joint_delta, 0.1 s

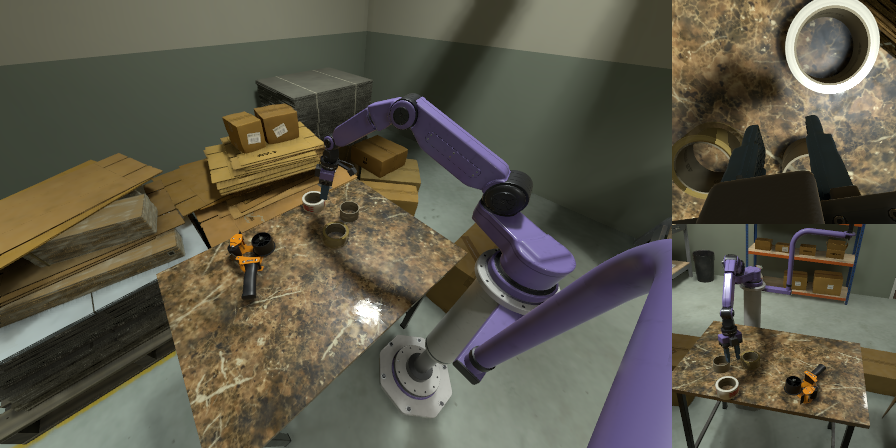R joints 26 -40 62 65 7 45 -36, 630 83 128, 11 12 -99, 70 -71 -1, 37. Camera 43 490 678, 55 -43 -71, -62 -78 0

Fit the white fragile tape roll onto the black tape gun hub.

R458547572402501521476500
